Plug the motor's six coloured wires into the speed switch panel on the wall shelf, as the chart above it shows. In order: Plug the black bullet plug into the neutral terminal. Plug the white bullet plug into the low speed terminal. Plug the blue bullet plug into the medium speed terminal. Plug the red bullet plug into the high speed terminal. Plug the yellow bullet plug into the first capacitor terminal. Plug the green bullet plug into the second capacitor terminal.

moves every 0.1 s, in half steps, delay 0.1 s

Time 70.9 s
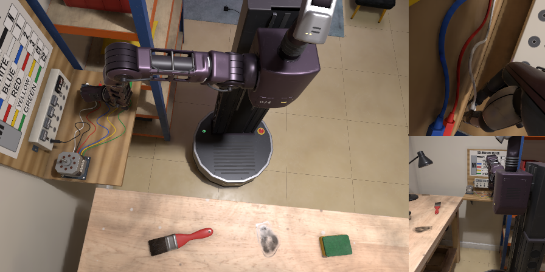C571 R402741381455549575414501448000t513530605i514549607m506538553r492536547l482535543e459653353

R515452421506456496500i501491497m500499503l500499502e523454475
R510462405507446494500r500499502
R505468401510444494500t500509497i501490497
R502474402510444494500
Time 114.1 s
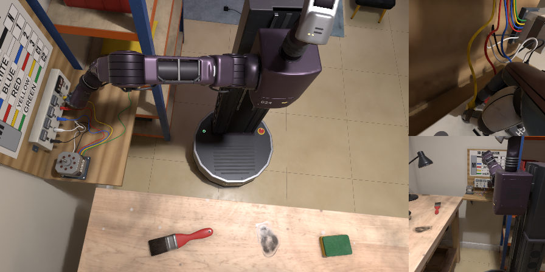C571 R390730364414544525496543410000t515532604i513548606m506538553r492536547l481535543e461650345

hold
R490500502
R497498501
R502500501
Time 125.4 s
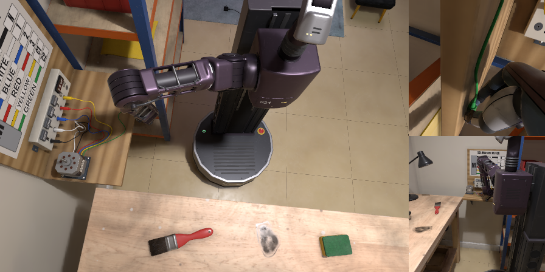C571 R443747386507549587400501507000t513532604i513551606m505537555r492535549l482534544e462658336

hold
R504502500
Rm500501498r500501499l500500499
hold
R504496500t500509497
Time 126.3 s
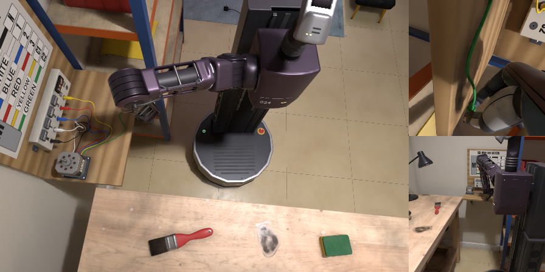C571 R443743386505549587400502505001t512530605i513549606m506538552r492536547l481535543e463655335

R493458486509462491500m500499503r500499502
R492468483511454490500t501507498m500500503r500499502l500499502e517484479
R491476482511450490500r500499502e511492481
R491480482512448488500e508496488
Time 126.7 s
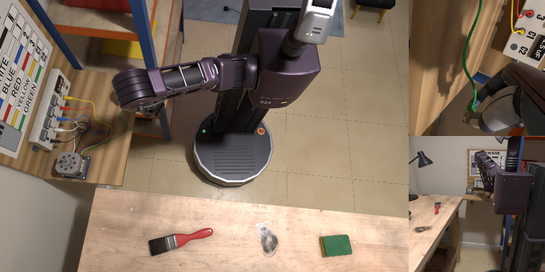C571 R440735383481543588404510475001t513530605i514550606m506537556r492535550l482534545e468649330

R491482482510448489500e504498495
R490484484510450489500e503498495
R490486484511450490500t500507498i501493498m500499501e499502497
R487486485511450490500t500508498i501492498e498504499
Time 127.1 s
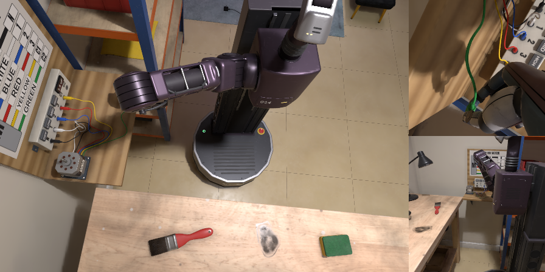C571 R437732379454539580419520444000t513531605i514550606m506537556r492534550l482534545e469648329

R483488485510450489500i501491497m500500499r500501499e498504499
R476488486510448487500t500509497i501490497l500501499e496498509
R468488487512448488500r500501498e492490527
R457490488511448490500i501491497m500500499e487482542
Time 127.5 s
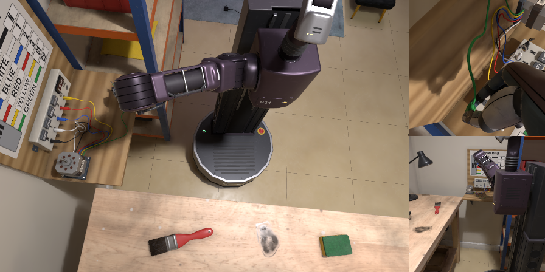C571 R431729376432538563446531422000t513531605i513550606m506537555r492535549l482535545e468648331

R443494491510450489500m500500499e487488542
R423500495510452489500e484494543
R402504496509458491500
R398506500508464493500
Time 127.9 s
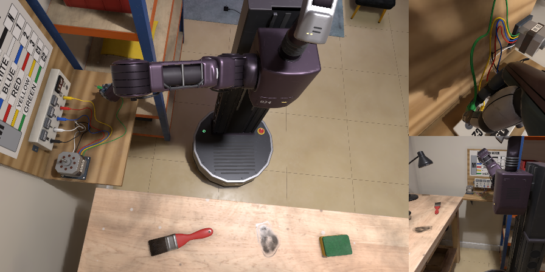C571 R415729374418540540476540411000t513531605i513550606m506537555r492536548l482535544e465646339

R411508500505474494500
R434506500504484497500
R453502500
R473500501500498500500
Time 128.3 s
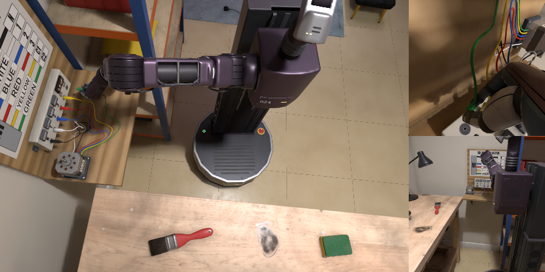C571 R401731374414542530489543410000t513531605i513550606m506537555r492536548l482535544e462649343

Rt499506498i501494498
Rm500500501r500500501
Rm500500502l501499501
Rr500499502
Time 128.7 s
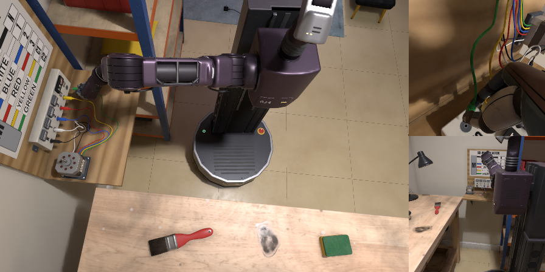C571 R399731374414542530489543410000t513530605i513550606m506537556r492536549l482534545e461650344

R500500500
R495498502500496500500
R489498504500494500500
R488498503
R490498502499498502500
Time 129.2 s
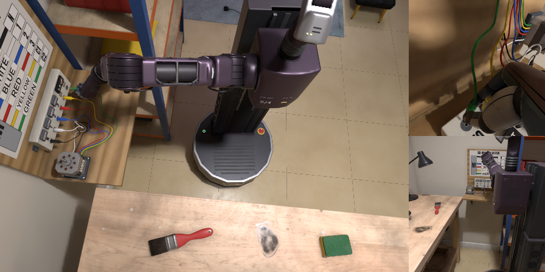C571 R397731374414542528492543410000t513531605i513550606m506537556r492535550l482534545e461651345

R493498501
R496498500
R498498499
hold
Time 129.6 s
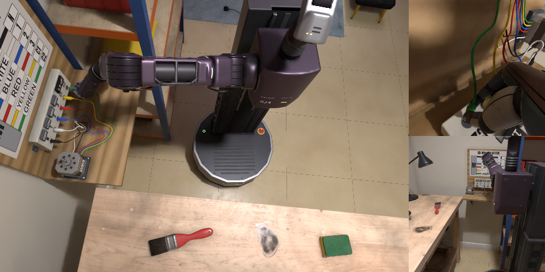C571 R395731375413541527492542410000t513531605i513550606m506537556r492535550l482534545e460652346

hold
Rt500511497i502490497l500500501
Rt501517494i503484494r499500499l500501500
R498498499t501524490i504477490m500500499r499501498l500501499e498510495
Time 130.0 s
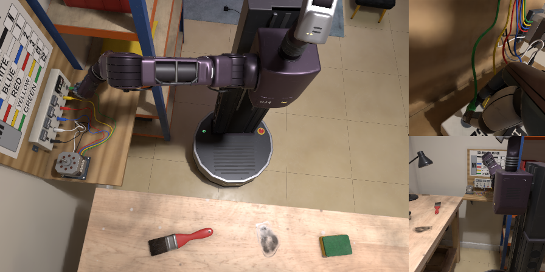C571 R395731375413541527492542410000t513531605i513550606m506537557r492535550l482534546e460652346

Rt502526487i505473487m500500498e498510495
R496500500t502523489i504476489r500501498l500500498
R491500500t503525487i505474487m500500498r500501498l500500498
R488498503t503527485i506471484m500500498
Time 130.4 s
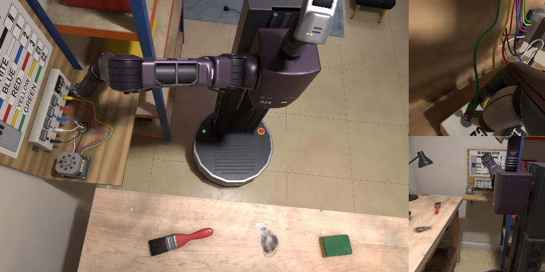C571 R395730375413541527492542410000t513533604i513550606m506537555r491535549l482535544e460653345

R485496504t503530483i507468482
R487498505
R483498503t503529484
R480498504
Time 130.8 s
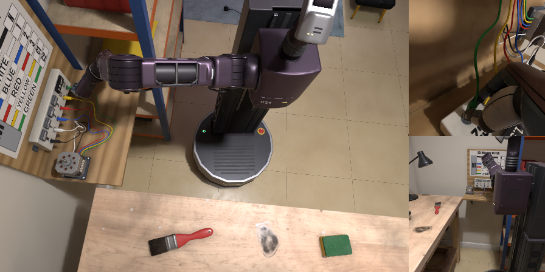C571 R393730375413542527492542410000t513533604i513550606m506537553r491536547l482535543e460654346

R479498503
R479500503
R483500503
R483500503
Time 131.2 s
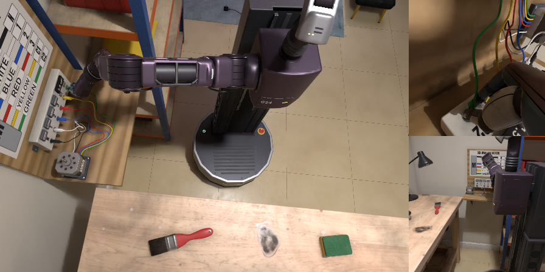C571 R392730375413542527492542410000t515533604i513550606m506537553r491536547l482535543e459654346

hold
hold
R490500502
R497498501
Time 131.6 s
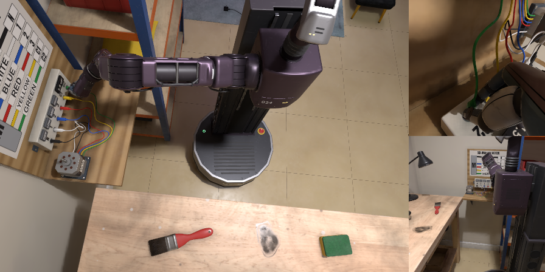C571 R392730375413542527492542410000t515533604i513550606m506537553r491536547l482535543e459654347

R502500501
R506498501
R506498501
hold
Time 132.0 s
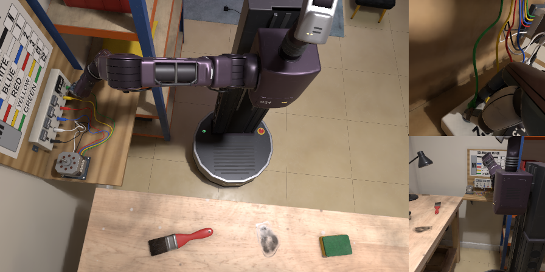C571 R392730375413541527492542410000t514533604i513550606m506537553r491536547l482535543e460653346

Rt502527486i506471484m500501499
Rt501520491i504477490r500500499l500501500
R504498500t501514495i503483494
Rt500507498i501491498
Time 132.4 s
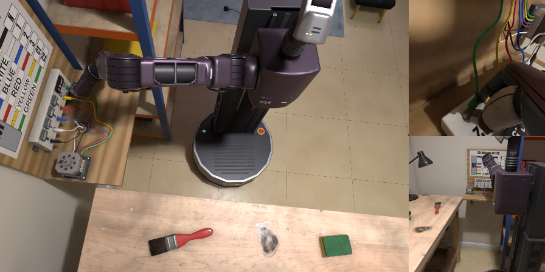C571 R392730375413541527492542410000t514533604i514550606m506538552r491536547l481535543e460653346

R502498501t500501500i499500500m500499501r500500501l500499500
Rt500499499i499502499
R503498499t500497499i500503499
R510496498t500489500i500508499m500500502r500500501l501499502
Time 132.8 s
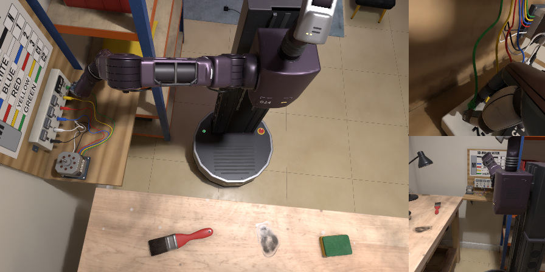C571 R392730375413541527492542410002t514531604i513553606m506537553r491536547l481535543e460653346

R520490496t499476500i500522498m500499504r500498503l501498502
R536478495i500519500r500499502l501499504
R553468492t499485500i500512500m499499506r500499505
R569460486i500502500m499500505r500499504l500500502e526462468
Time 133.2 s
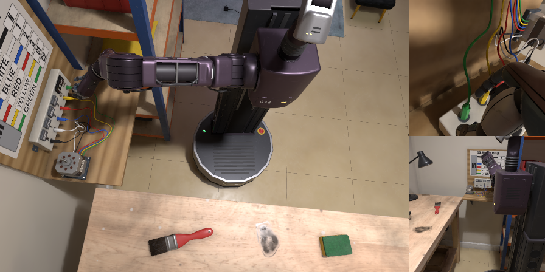C571 R397727375413541528492542410031t513511604i513572605m506536557r491535550l482533546e461651345

R584454476i500499500m500500504r500500503l500500501e538450463
R594452469m500501502r500500502l500500501e546434473
R598452462r500500502l500500501e552428478
R590458465m500500501l500500501e552434485
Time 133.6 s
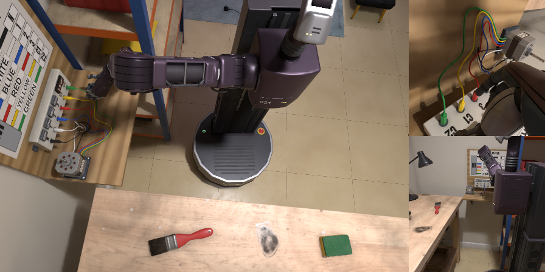C571 R414719370413541528491542410035t513507604i513572605m505537562r492534554l482533547e468641338

R574466469l501500501e546442495
R551478477l501500501e534458503
R525490490l501500501
Rl500500501
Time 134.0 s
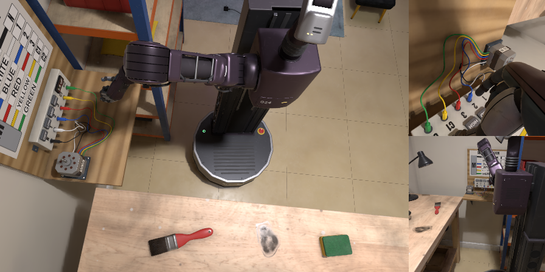C571 R427713365413541528491542410035t513507604i513572605m505536562r492534555l482533549e478628337

Rl500500501
hold
R503498499
hold
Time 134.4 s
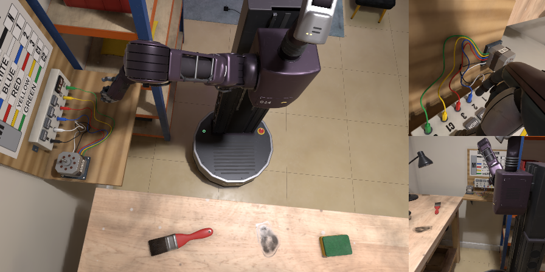C571 R427713365413541527492542410035t513507604i513572605m505536562r492534555l482533550e478628337

hold
hold
hold
hold
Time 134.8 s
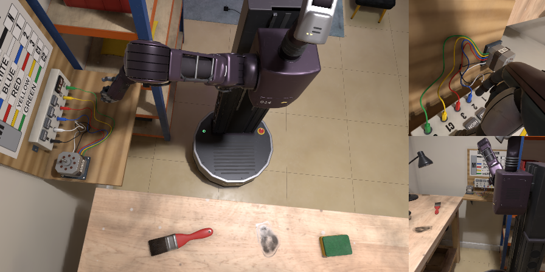C571 R427713365413541527492542410035t513507604i513572605m505536562r492534555l482533550e478628337

hold
hold
hold
hold
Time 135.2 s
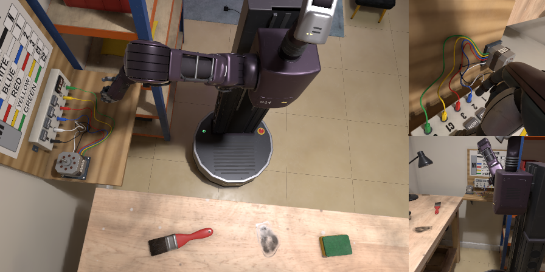C571 R427713365413541527492542410035t513507604i513572605m505536562r492534555l482533550e478628337

done
